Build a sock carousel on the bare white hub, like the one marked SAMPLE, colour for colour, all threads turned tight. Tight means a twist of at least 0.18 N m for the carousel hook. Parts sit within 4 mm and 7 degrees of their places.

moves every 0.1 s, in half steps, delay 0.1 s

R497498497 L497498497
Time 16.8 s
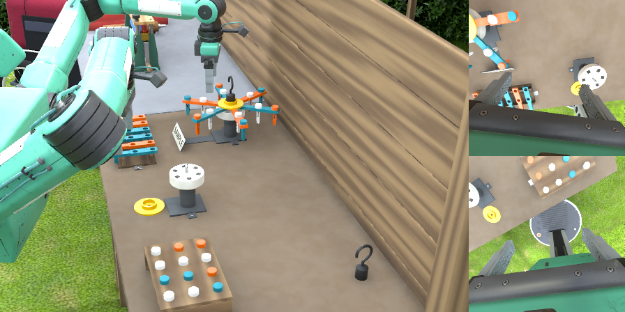C529 R444671565499600500496500400110e447616473 L487686685500600501496501400110e397633709

B500500504
B501502513
L498498500 B503504525
B504506537
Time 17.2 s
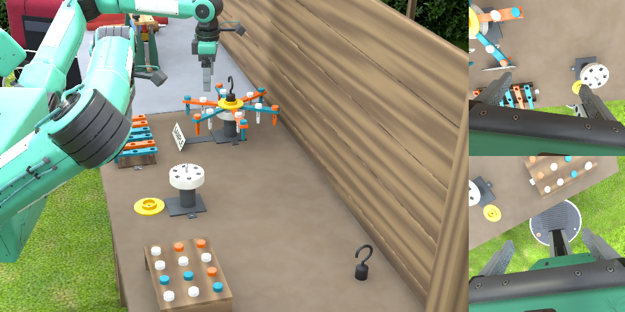C529 R444671568499600500499500400110e449615474 L484685688500600501499501400110e394633710

B504507549
B505508558
B506509566
B506510571
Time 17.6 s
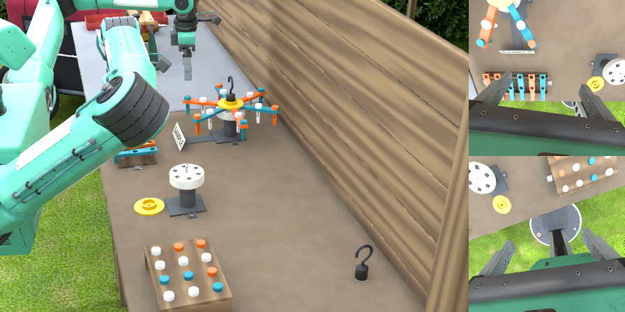C529 R444671585499600499514499401110e462615491 L464686710500600500515501401110e375633716

B506511575
B507511576
B507511576
B507511572
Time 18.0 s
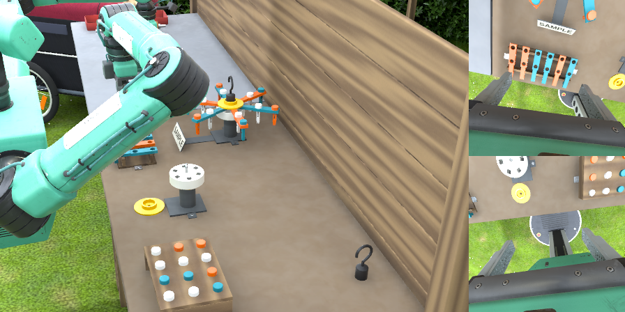C529 R439671609499600499536499407110e477615521 L430686735500600500536500407110e342633721

B506510567
B505509559
B504507550
B504505539
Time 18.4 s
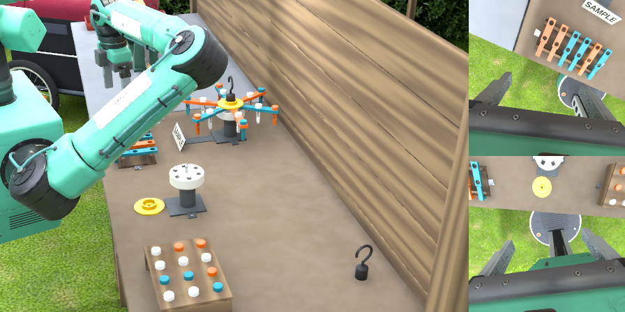C529 R430671628499600499553499415110e485615550 L398686750500600500554500416110e312633719

B503504528
R503500497 B501502515
hold
R499498496 L499496496
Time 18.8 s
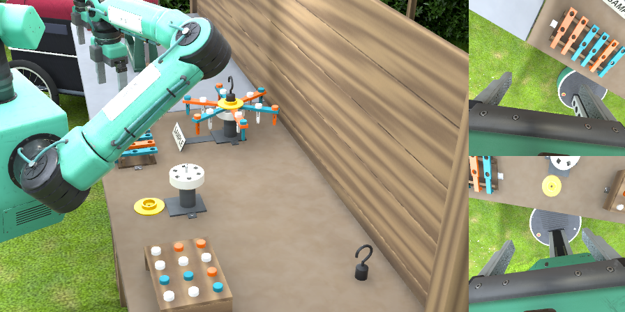C529 R427671634499600499559499420110e487616563 L385686754500600500560500420110e300633716

hold
hold
hold
hold
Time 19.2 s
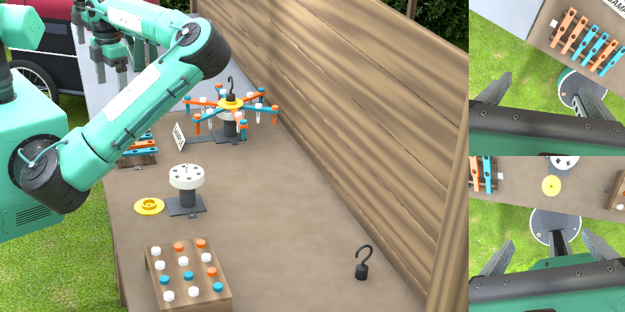C529 R427671634499600499559500419110e487616563 L385686754499600500560501420110e300633716

hold
hold
R509508498500508500460
R524522501500520500460
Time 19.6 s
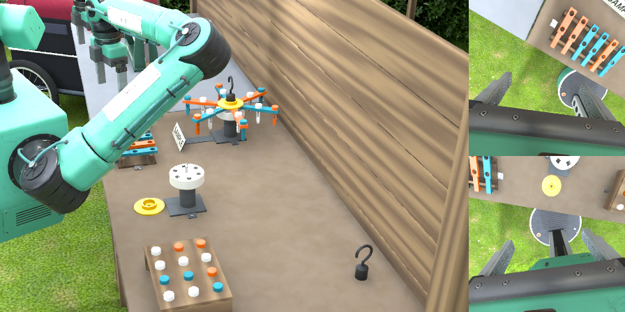C529 R427671634499600499559500419110e487616563 L385686754499600500560501420110e300633716

R552548506502542500460
R574572507502562498473e522518476
R572588506502560498500e522522483
R556590507502546498500e521526497
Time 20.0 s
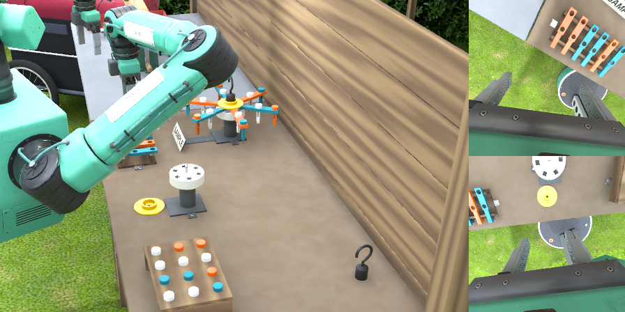C529 R439683636500600500527500404058e490618559 L385686754499600500560501420110e300633716

R530592503500526500500e518532510
R510592500500510500500e516534520
R500592498
R498590498
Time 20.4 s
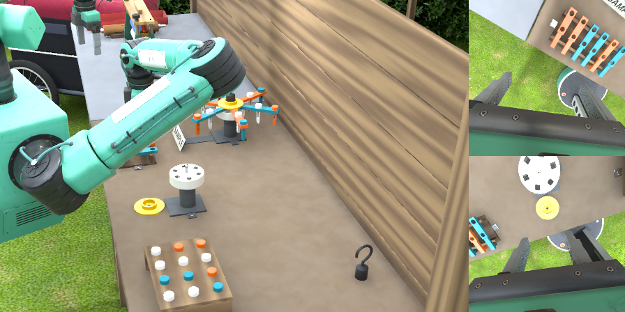C529 R445704637500600499511500401058e494625561 L385686754499600500560500420110e300633716

R499592496
R500592498e511540531
R500592498e507538532
R498590498
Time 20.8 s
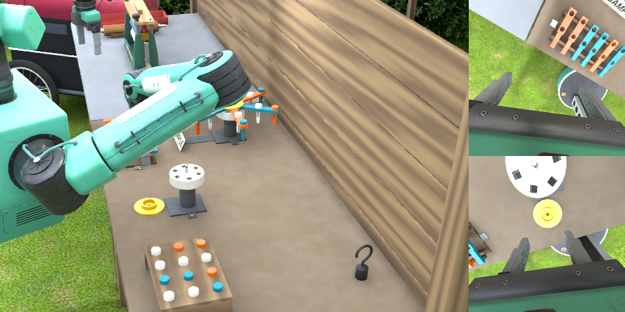C529 R445725636500600500511500401058e497634567 L385686754499600500560501420110e300633716

R498588498
R500580498
R500558498
R500532498
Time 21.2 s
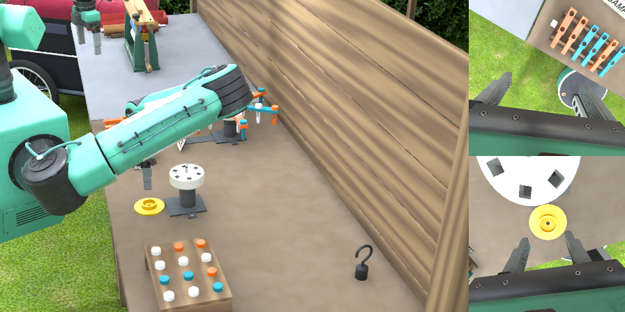C529 R444743636500600499511499401058e499643574 L385686754499600500560501420110e300633716

hold
R498500498
R498498498
hold
hold
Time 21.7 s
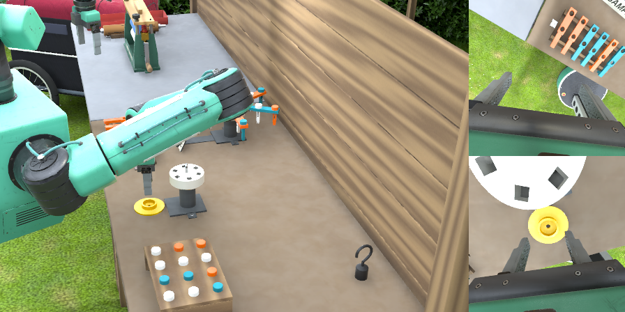C529 R444746636500600500511500401058e499646575 L385686754499600500560501420110e300633716

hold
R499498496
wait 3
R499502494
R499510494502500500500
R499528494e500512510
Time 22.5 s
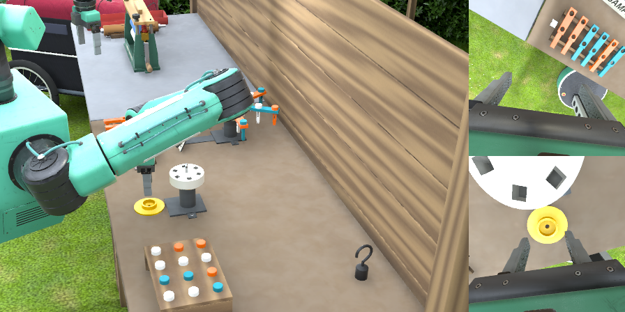C529 R444746636500600500511500401058e499646575 L385686754499600500560501420110e300633716

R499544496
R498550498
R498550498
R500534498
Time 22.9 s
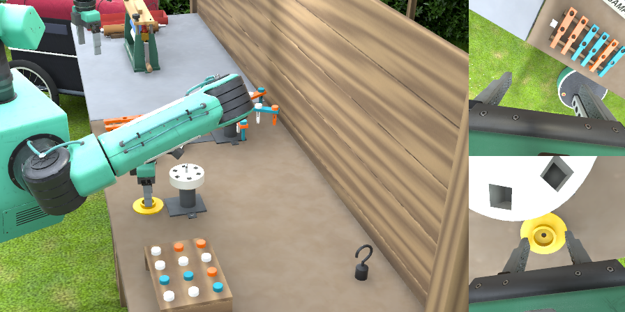C529 R444756635500600500511500401058e500650578 L385686754499600500560501420110e300633716

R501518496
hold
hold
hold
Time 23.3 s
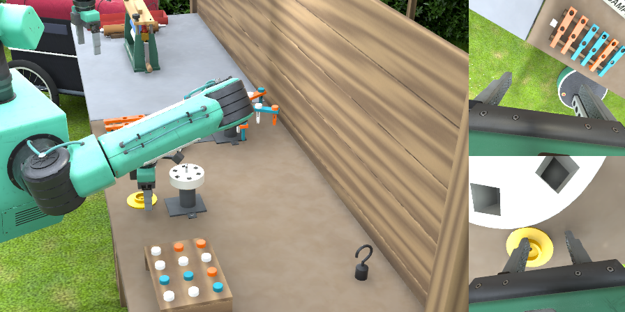C529 R444758636500600502511502401058e500653579 L385685753499600500560501420110e300633716

hold
R501496494
R499480496
R495468503
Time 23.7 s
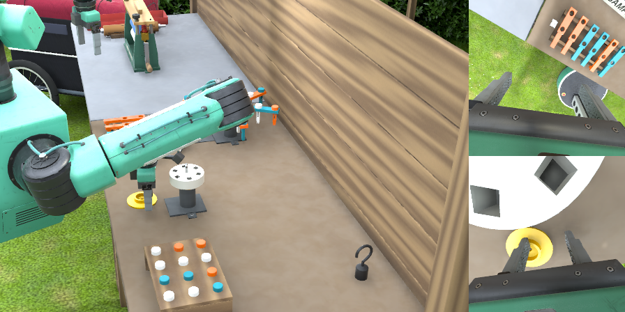C529 R444757635500600501511501401058e500653578 L385686754499600500560501420110e300633716

R488468509
R473480527496502499500
R466496540494502499500e469502556
R474518533
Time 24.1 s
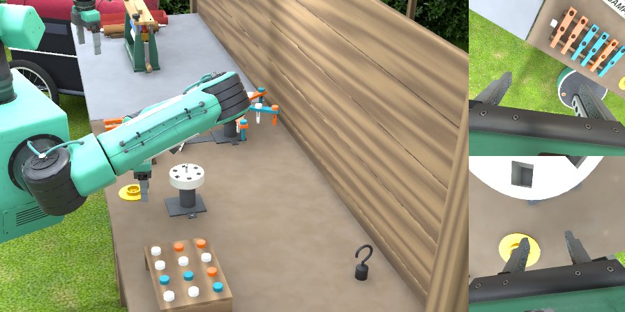C529 R440752640500600499510499401058e498650581 L385685753499600500560501420110e300633716

R489532514
R498532502
R498524498
R499516496
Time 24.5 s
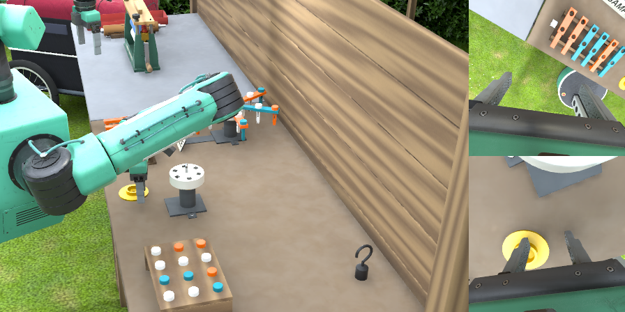C529 R438758643500600498510498401057e494654588 L385685754499600500560501420110e300633716

R499516496
hold
hold
R499496496
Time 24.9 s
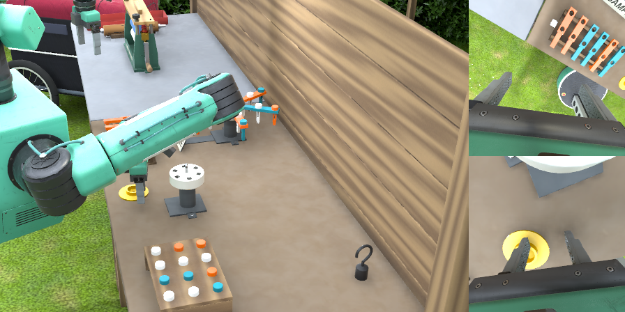C529 R438758644500600500510500401057e495654588 L385686754499600500560501420110e300633716

R498478498
R492468506
R484470517
R470484534500498500500
